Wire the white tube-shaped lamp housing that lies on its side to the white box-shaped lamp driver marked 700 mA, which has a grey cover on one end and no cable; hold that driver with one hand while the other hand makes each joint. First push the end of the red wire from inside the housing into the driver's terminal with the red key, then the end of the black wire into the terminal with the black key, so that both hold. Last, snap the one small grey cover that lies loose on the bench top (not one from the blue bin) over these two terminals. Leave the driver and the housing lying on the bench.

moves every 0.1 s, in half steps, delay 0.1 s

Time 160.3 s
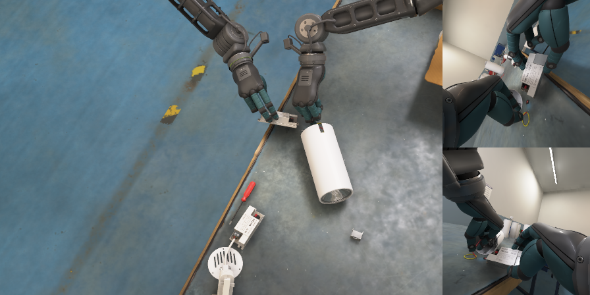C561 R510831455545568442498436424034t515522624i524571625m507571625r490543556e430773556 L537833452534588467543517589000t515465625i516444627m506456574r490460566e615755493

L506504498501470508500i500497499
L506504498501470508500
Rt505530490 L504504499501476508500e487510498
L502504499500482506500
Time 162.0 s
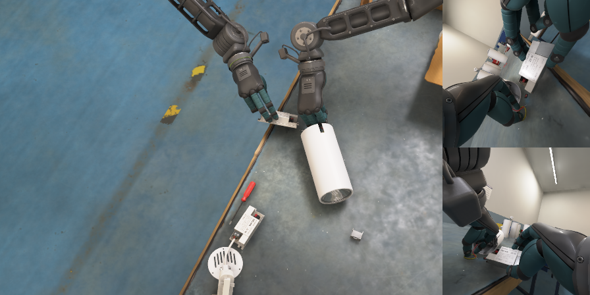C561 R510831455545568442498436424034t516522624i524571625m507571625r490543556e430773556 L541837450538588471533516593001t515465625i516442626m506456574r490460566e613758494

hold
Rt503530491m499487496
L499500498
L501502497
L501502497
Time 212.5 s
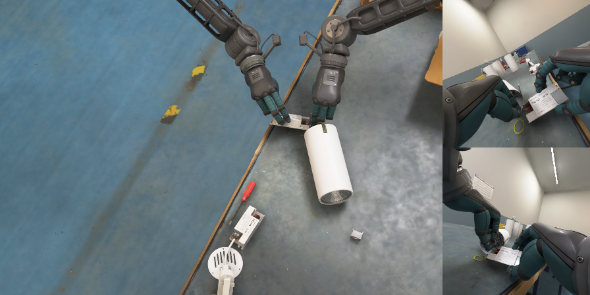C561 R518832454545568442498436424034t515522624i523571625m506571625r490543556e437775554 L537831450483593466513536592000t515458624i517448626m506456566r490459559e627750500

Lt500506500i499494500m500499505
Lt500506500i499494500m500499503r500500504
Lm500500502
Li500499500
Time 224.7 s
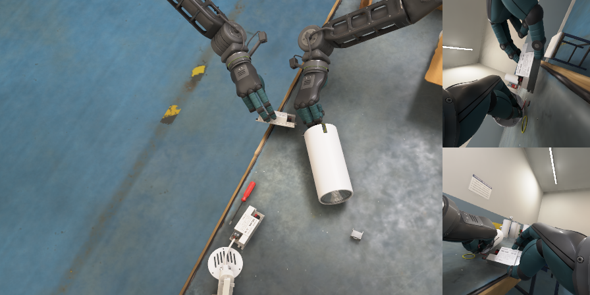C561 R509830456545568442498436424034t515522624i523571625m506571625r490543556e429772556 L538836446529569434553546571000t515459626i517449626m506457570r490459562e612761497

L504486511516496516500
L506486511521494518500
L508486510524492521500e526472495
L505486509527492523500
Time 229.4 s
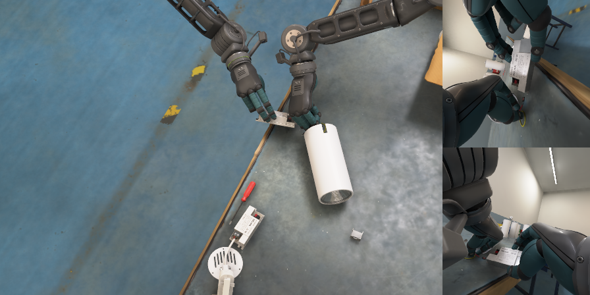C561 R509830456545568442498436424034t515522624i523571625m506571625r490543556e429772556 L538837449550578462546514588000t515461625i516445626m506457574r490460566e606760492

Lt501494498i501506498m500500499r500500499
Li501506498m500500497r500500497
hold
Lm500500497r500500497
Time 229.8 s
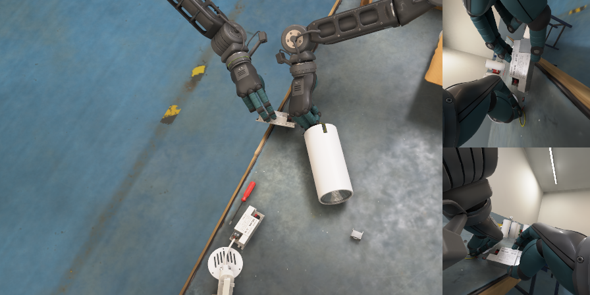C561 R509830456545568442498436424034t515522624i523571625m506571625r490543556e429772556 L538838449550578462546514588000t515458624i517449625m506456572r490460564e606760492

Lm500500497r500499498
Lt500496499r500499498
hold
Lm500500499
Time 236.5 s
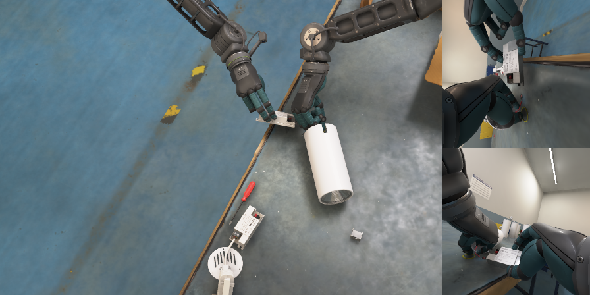C561 R509830456545568442498436424034t516522624i524571625m507571625r490543556e429773556 L540838448542574448574505567000t515464624i516442625m506456572r490459564e615753492

Lt500503501i500497501m500500502r500500502
Lm500500502
hold
Lt500501500m500500501
Lt500494500i500506500
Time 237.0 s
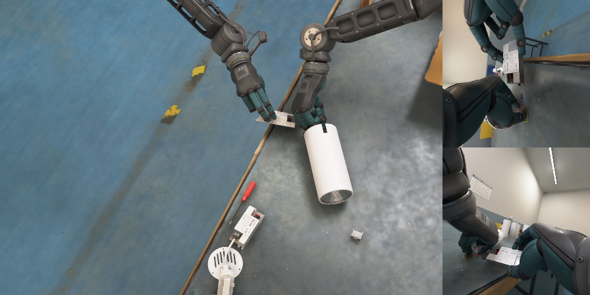C561 R509830456545568442498436424034t516522624i524571625m507571625r490543556e429773556 L540838448542574448574505567004t515467625i516439626m506456574r490460566e615753492

hold
Li500506500
Lt500495500i501506499
Lt500498499i501504499
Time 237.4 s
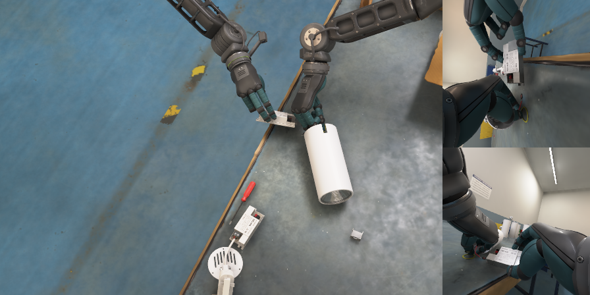C561 R509830456545568442498436424034t516522624i524571625m507571625r490543556e429773556 L540838448542574448574505567000t515461625i516445626m506457574r490460566e615753492

Lt500493498i501508498m500500498r500500498
Li501508498m500500497r500500497
hold
Lm500500497r500500497
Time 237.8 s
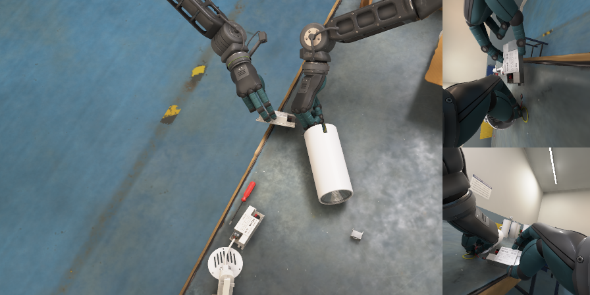C561 R509830456545568442498436424034t516522624i524571625m507571625r490543556e429773556 L540838448542574448574505567000t515459624i517449626m506456572r490460564e615753492

Lt500494498i501506498m500500497r500500497
Lm500500497
Lm500500497r500499497
Lm500500497
hold
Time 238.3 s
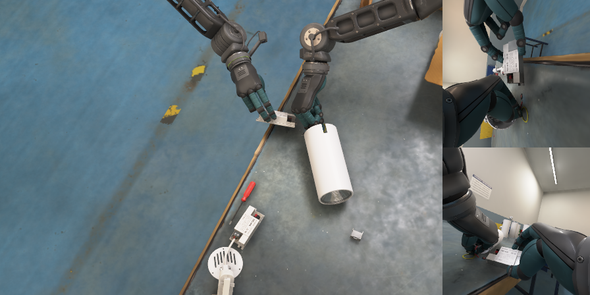C561 R509830456545568442498436424034t516522624i524571625m507571625r490543556e429773556 L540838448542574448574505567000t515459624i517449626m506456567r490459559e615753492

Lr500499499
hold
L503496501498500507500i501505498
L504494505496500514500t500495498
L506492506493500523500m500500501r500500501
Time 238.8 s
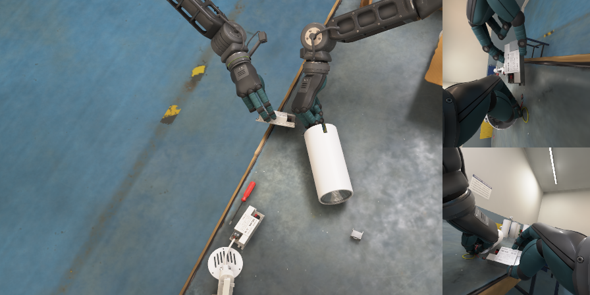C561 R509830456545568442498436424034t516522624i524571625m507571625r490543556e429773556 L540837448540575447574508567000t515459624i517449626m506456566r490458559e615753492

L504490505492498528500t500495499
L505488503492498532500
L505490503492498532500
L508492504493500530500
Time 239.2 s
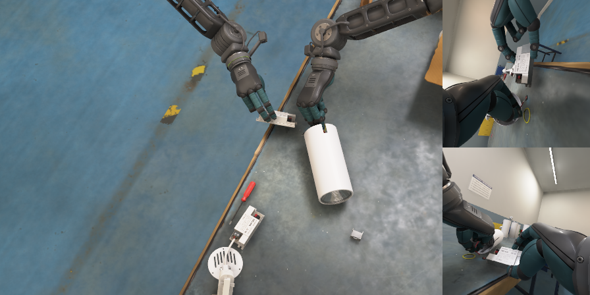C561 R509830456545568442498436424034t516522624i524571625m507571625r490543556e429773556 L540835449524579444569527567000t516458624i517448626m506456567r490458560e621751496

L506492504493500530500m500500501r500501501e518488509
L505492503494500525500
L504496501496498518500
Lt500496499
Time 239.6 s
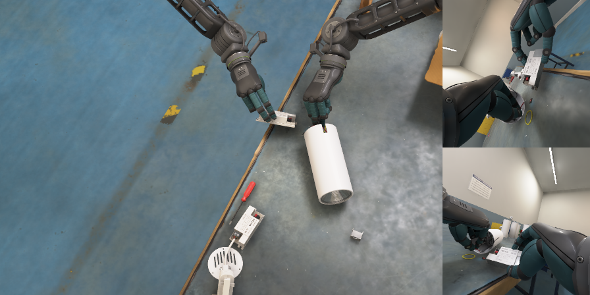C561 R509830456545568442498436424034t516522624i524571625m507571625r490543556e429772556 L541834449510580441562541567000t516458624i517448626m506456568r490459560e624750497

L500500500499500503500
hold
hold
hold
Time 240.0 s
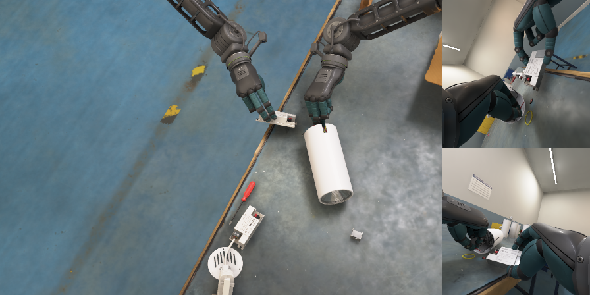C561 R509830456545568442498436424034t516522624i524571625m507571625r490543556e429772556 L541834449509580441562542566000t515458625i517448626m506456568r490459561e624750497

R508502499497498499500 L502500499500504506500
R518504496496496499500 L504500499500508513500
R530508494493496498500 L508502497501512521500
R535510492493496498500 L506502498502514525500
R530510494493496498500 L506502498501514521500
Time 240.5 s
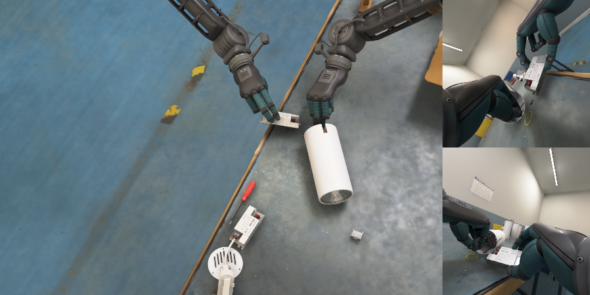C561 R513831455547565440499433426034t516522624i524571625m507571625r490543556e434773554 L541834449498581441561548563000t516458625i517448626m506456568r490459561e627747499

R520506496 L502500499501510515500
R508504497497498499500
R502502499 L500500500501502504500
hold
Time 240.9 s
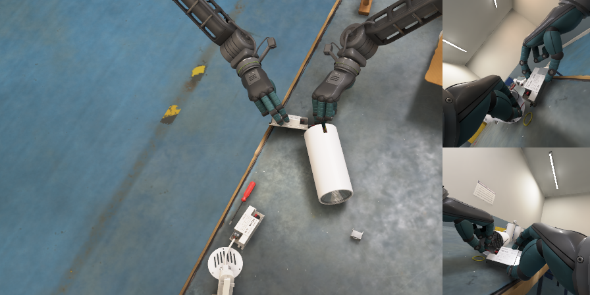C561 R517833454549563440500431428034t516522624i524571625m507571625r490543556e437773553 L541834449487580442560553560000t516458625i517448626m506456568r490459561e629746499

hold
hold
hold
R504500501t502529491 L499500503
R508502499 L499500504
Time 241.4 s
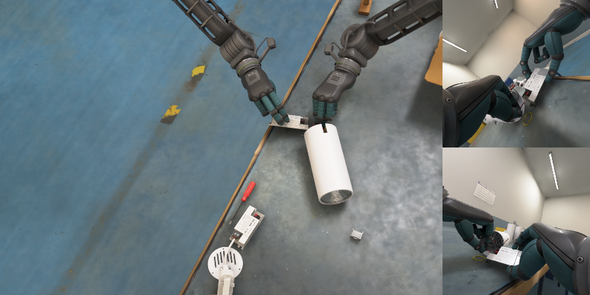C561 R517833454549563440500431428034t516522624i524571625m507571625r490543556e437773553 L541834449487581442560553560000t516458625i517448626m506456568r490459561e629746499

R512502498
R510502499
R506502500
hold
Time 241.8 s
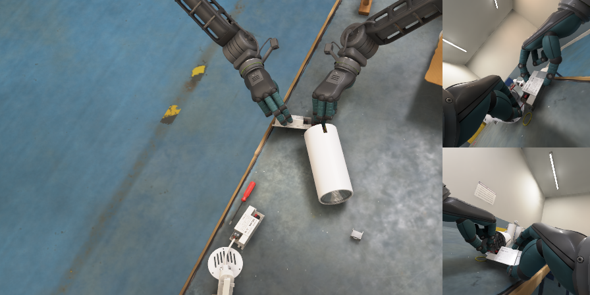C561 R519833454549563440500431428034t515522624i524571625m507571625r490543556e439774553 L541834450487581442560553560000t516458625i517448626m506456568r490459561e629746499

hold
hold
L501498502
L501496502
hold
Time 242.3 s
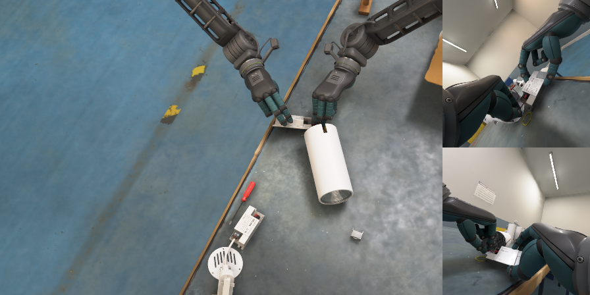C561 R519833454549563440500431428034t516522624i524571625m507571625r490543556e439774553 L541834450487581442560553560000t516458625i517448626m506456568r490459561e629746499

L498498501
L494500500
hold
L496500501
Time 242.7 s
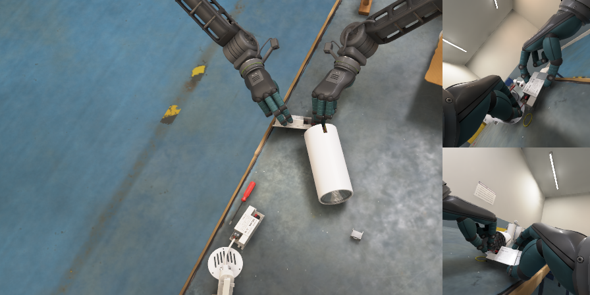C561 R519833454549563440500431428034t516522624i524571625m507571625r490543556e439774553 L541834450487581442560553560000t515458625i517448626m506456568r490459561e629746499

hold
hold
L500500500
hold
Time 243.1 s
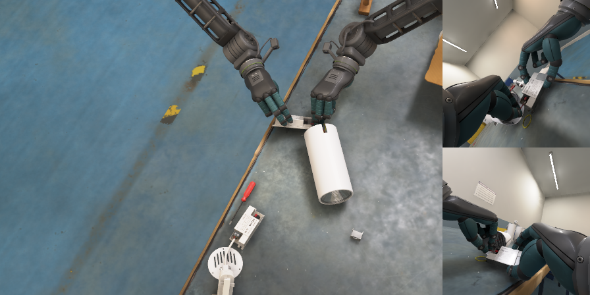C561 R519833454549563440500431428034t516522624i524571625m507571625r490543556e439774553 L540834450487581442560553560000t515458625i517448626m506456568r490459561e629746499

hold
Lt500497499i501504499
Lt500502499i500499499m500500503r500500502
Lt500507500i499494500m500500505r500501505
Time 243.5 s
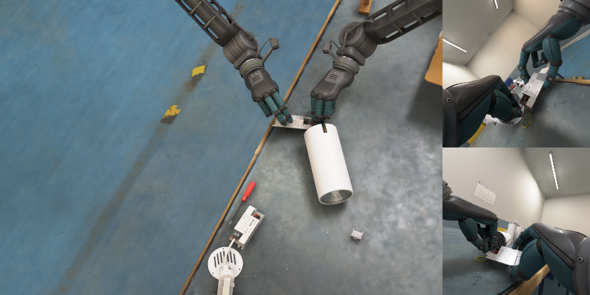C561 R519833454549563440500431428034t516522624i524571625m507571625r490543556e439774553 L540834450487581442560553560000t515458625i517448626m506456568r490459561e629746499

Lt500508500i499492500m500500506r500501505
Lt500508500i499492500
Lt499504500i499496500
Lt500501500
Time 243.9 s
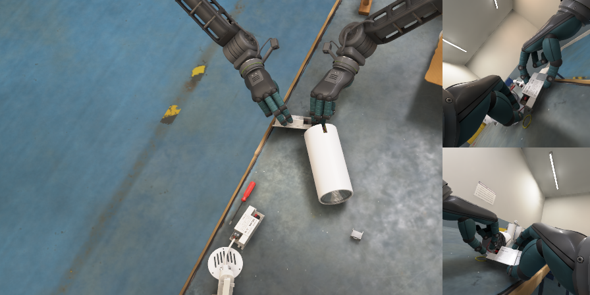C561 R519833454549563440500431428034t516522624i524571625m507571625r490543556e439774553 L540834450487581442560553560003t515466624i516440625m506456574r490460566e629746499

hold
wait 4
L500500500504488507500
L498498501509478514500
L494496502513472519500
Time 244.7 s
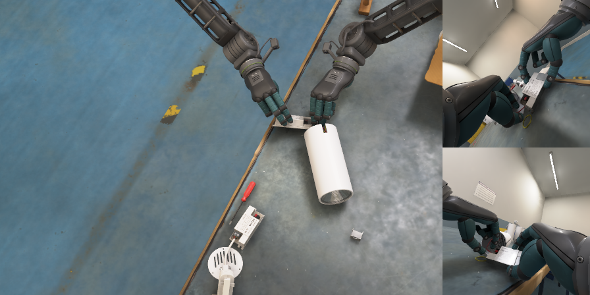C561 R519833454549563440500431428034t516522624i524571625m507571625r490543556e439774553 L541834450487581443558553562003t515466624i515439625m506456575r490460566e628747499

L496496501513472519500
L496496501513472519500
L496496501513472519500
L496496501513470519500
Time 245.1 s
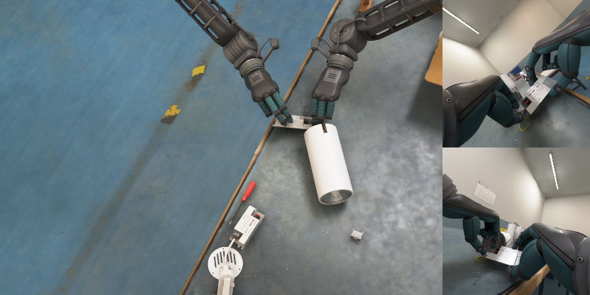C561 R519833454549563440500431428034t516522624i524571625m507571625r490543556e439774553 L539833450487584448534553578003t515466624i515439625m506456575r490460566e626751500

L496496499513472519500e488512496
L498498501508482512500
hold
hold
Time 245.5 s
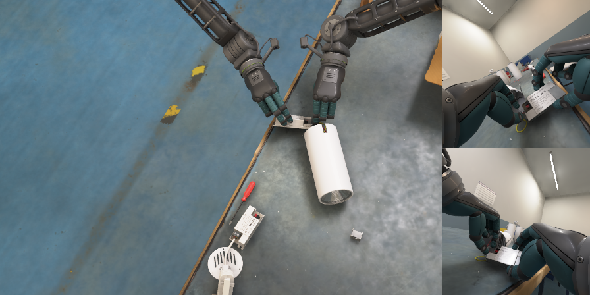C561 R519833454549563440500431428034t516522624i524571625m507571625r490543556e439774553 L539832450486587452516550585003t515466624i515439625m506456575r490460566e625752500

hold
hold
L499502503494508496500
L499504504490516491500
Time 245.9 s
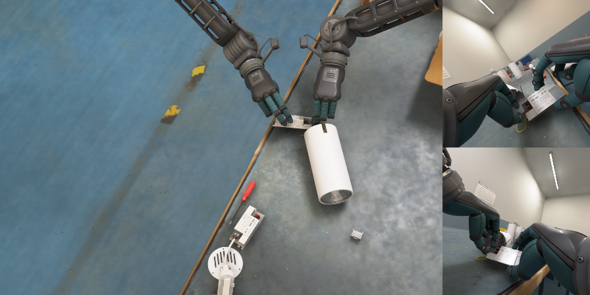C561 R519833454549563440500431428034t516522624i524571625m507571625r490543556e439774553 L539832451486586451518551584003t515466624i515439625m506456575r490460566e625752500

L502504506487520487500
L502504506487520487500
L502504506489520487500
L503504508490518489500
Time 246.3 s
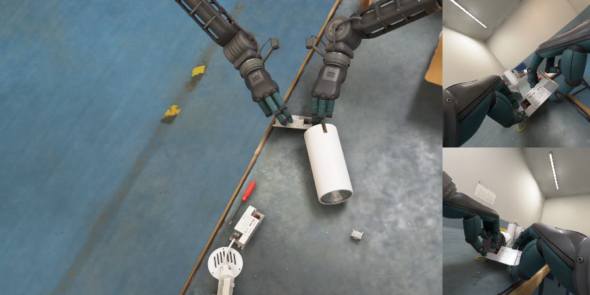C561 R519833454549563440500431428034t516522624i524571625m507571625r490543556e439774553 L539833452486583447532555577003t515466624i515439625m506456575r490460566e626752500

L501502504493512492500
L501502502497506497500
hold
L500500500
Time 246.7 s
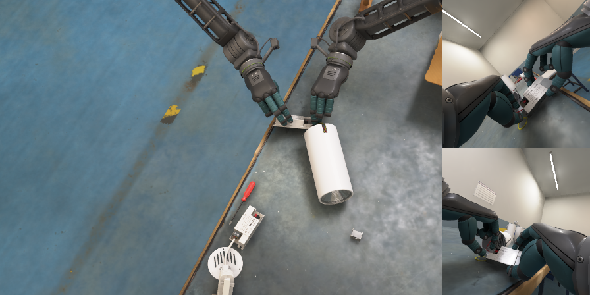C561 R519833454549563440500431428034t516522624i524571625m507571625r490543556e439774553 L539833452486582444540556572003t515466624i515439625m506456575r490460566e627751500

hold
hold
L499502498501496504500
L498504494503490508500
L497506492503488509500
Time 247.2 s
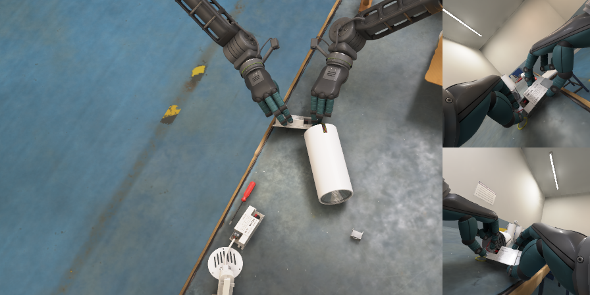C561 R519833454549563440500431428034t516522624i524571625m507571625r490543556e439774553 L539834452486582444538556573003t515466624i515439625m506456575r490460566e626751500

L497504492501490508500
L501502496499492504500
L501502497501496502500
hold
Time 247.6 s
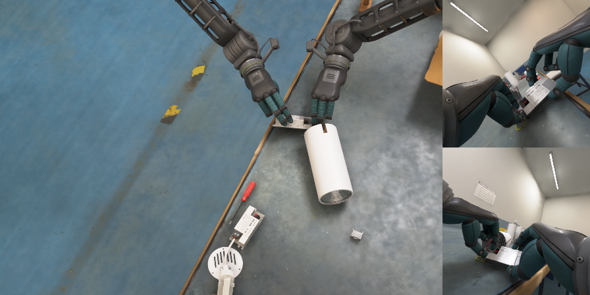C561 R519833454549563440500431428034t516522624i524571625m507571625r490543556e439774553 L539834451486582444530557576003t515466624i515439625m506456575r490460566e625753501

hold
hold
hold
Lt500495500i501505500
hold
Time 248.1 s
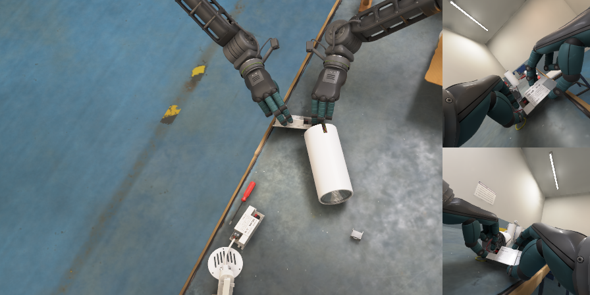C561 R519833454549563440500431428034t516522624i524571625m507571625r490543556e439774553 L539835450486582444530557576003t515466624i515439625m506456575r490460566e625753501

Lt500495500i501505500
Lt500495500i501505500
Lt499496500i500505500
Lt500497500
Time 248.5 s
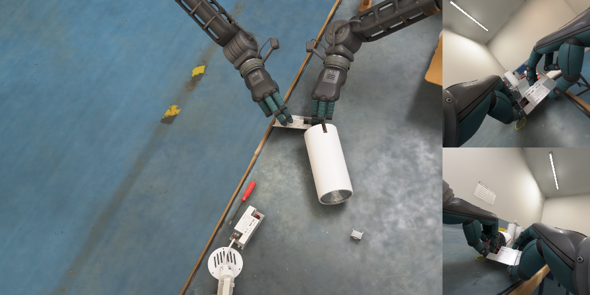C561 R519833454549563440500431428034t516522624i524571625m507571625r490543556e439774553 L539835450486582444530557576000t515460625i517445626m506456575r490460566e625753501

Lt500494498i500507498m500500498r500500499
Li501507498m500500497r500500497
Lt500493498m500500497
Lm500500497r500500497
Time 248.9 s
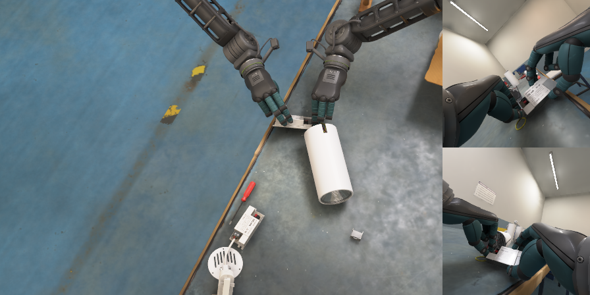C561 R519833454549563440500431428034t516522624i524571625m507571625r490543556e439774553 L539835451486582444530557576000t515460625i516447626m506456572r490460564e625753501

Lm500500497r500499498
Lm500500497r500499498
hold
hold
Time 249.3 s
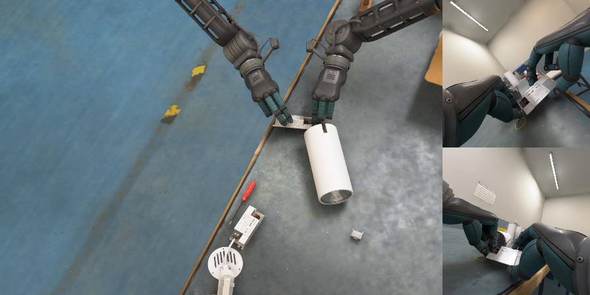C561 R519833454549563440500431428034t516522624i524571625m507571625r490543556e439774553 L539835451486582444530557576000t515460625i516447626m507456569r490459561e625753501

L501498502502494506500t501490497i502510497m500500499r500499499
L501498502503486509500i502511496m500500497r500499498
L501498502504480513500t501489496r500499497
R500500500 L500498500503480514500m500500497
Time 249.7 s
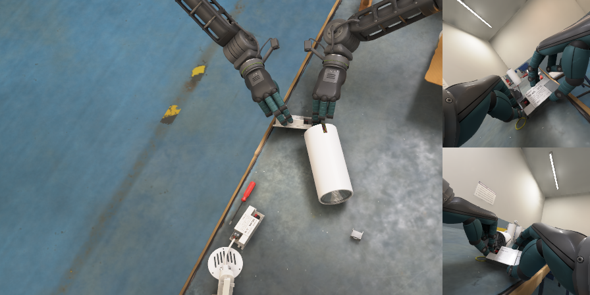C561 R519833454549563440500431428034t516522624i524571625m507571625r490543556e439774553 L539834451486582445521557579000t514459625i517449626m507456566r490458559e624755501

L500498500502480512500m500499498r500499497
L501498502504482511500e487510500
L501500502503488508500
Lt502490497m500499498
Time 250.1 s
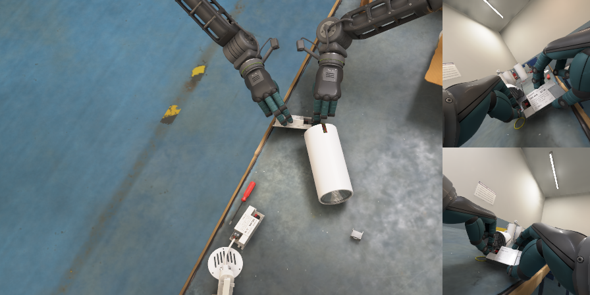C561 R519833454549563440500431428034t516522624i524571625m507571625r490543556e439774552 L539834451486582445507557582000t514458624i517449625m507455564r490457556e622757502

hold
hold
hold
hold
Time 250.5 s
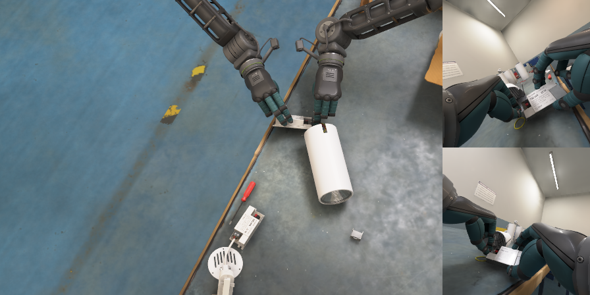C561 R519833454549563440500431428034t516522624i524571625m507571625r490543556e439774552 L539834451486582444506557582000t513458624i517449625m507455562r490457556e622757502

L497498499500494500500t502492497i501508497m500500501
L494498500499488498500t502493498i501507498m500501501
L491498499501484497500i501506498m500501502r500501501
L494498500501484497500t502494498m500501502r500501502
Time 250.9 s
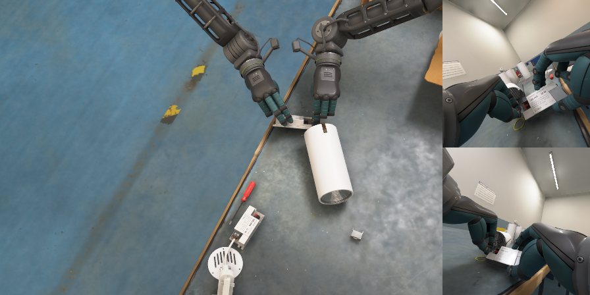C561 R519833454549563440500431428034t516522624i524571625m507571625r490543556e439774552 L538834451490582444502557582000t513458624i517448626m507455563r490457556e620759502

Lt502494498i501506498m500500502
L498500501t502491498i501506498m500500502r500500502
Lm500500502
hold
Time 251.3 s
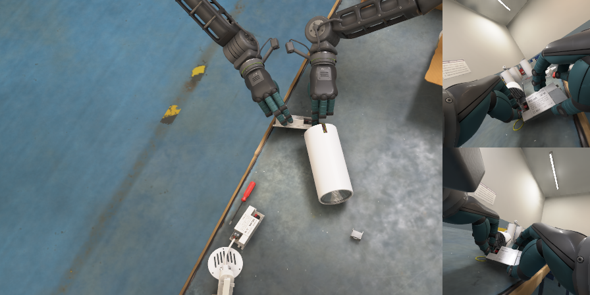C561 R519833454549563440500431428034t516522624i524571625m507571625r490543556e439774552 L538833451493582444498556583000t513460625i517451625m507456566r490458559e618761502

Lr500501501
Lm500500501
hold
L500498500r500500501
L499496496
hold
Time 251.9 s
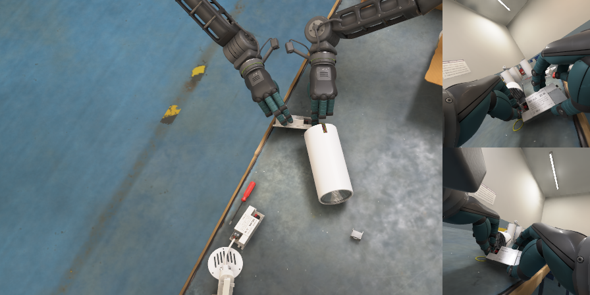C561 R519833454549563440500431428034t516522624i524571625m507571625r490543556e439774552 L538833451493582444498556583000t513460625i517450625m506456567r490459560e618761502

L495498497
hold
hold
hold
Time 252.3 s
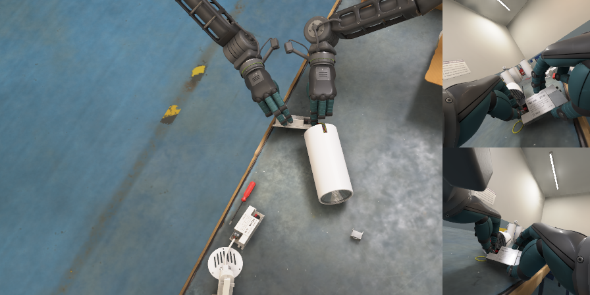C561 R519833454549563440500431428034t516522624i524571625m507571625r490543556e439774553 L537833450493582444498556582000t513460625i517450625m506456567r490459560e618761502

hold
R504500499 L501500497
R505500496 L503500497
R507500496 L507500496
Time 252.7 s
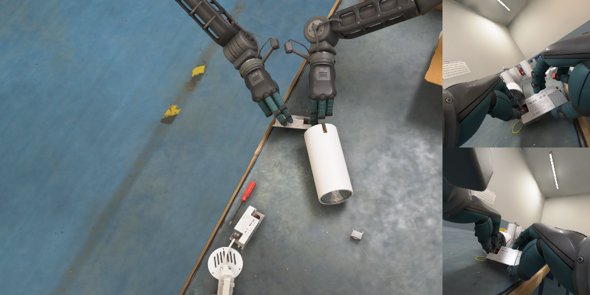C561 R519833454549563440500431428034t515522624i524571625m507571625r490543556e439774552 L537833450493582444498556583000t513460625i517450625m506456567r490459560e618761502

R507500496 L507500496
hold
hold
hold
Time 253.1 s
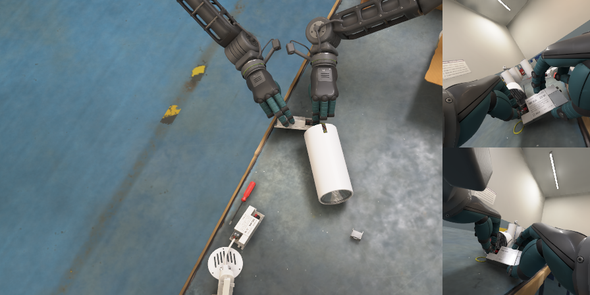C561 R520833453549563440500431428034t515522624i524571625m507571625r490543556e440774552 L538833449493582444498556583000t513460625i517450625m506456567r490459560e619760502

L502500499499502498500m500501501
R502500499 L502500499499506498500t503494499i500501500m500501502r500500501
Lt502501499i499495500m500501505r500501504
L502500499499504498500t502506499i498490500m500500506r500501505
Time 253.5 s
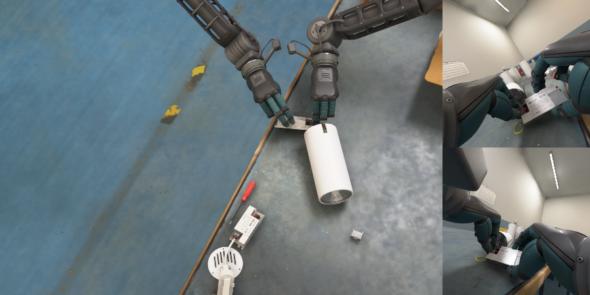C561 R520833453549563440500431428034t515522624i524571625m507571625r490543556e440774552 L538833449492582444501557582000t513460626i517450625m506457569r490459561e619760502

L502500499499506496500t502507499i498489500
L502502499498514494500t501507499i498489499r500500502
L504504501499520490500t501506499i499494499r500500501
L505504503498524488500i500499500
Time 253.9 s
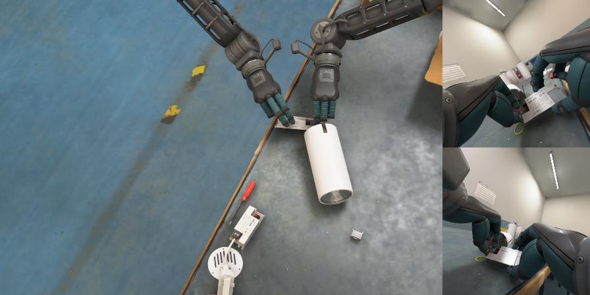C561 R520833453549563440500431428034t515522624i524571625m507571625r490543556e440774552 L539833449491582444510557581005t515467624i515438625m507456574r490460566e621757501

L507502502496526489500t500501500
L507502502497526491500t500498501
L506502500498526488500i500501500
L504502501498524488500e514474491
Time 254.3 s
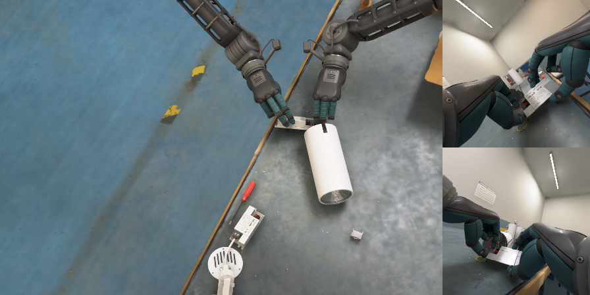C561 R520833453549563440500431428034t515522624i524571625m507571625r490543556e440774552 L540834450487582444529557577004t515468624i516439625m507456574r490460566e625753501

L504502499497516492500
L503502501
hold
hold
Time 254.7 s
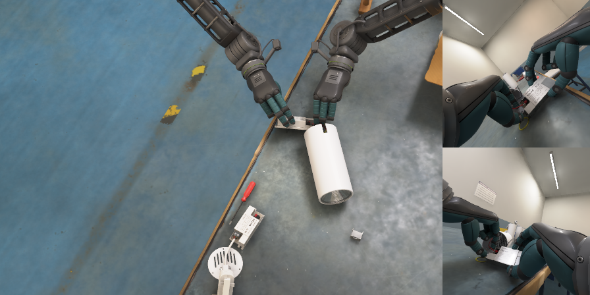C561 R520833453549563440500431428034t515522624i524571625m507571625r490543556e440774552 L540834450486582444536557574003t515467625i516439625m507456574r490460566e626751500

hold
L499496498508494504500
L500492500513488508500
L498490501514484510500
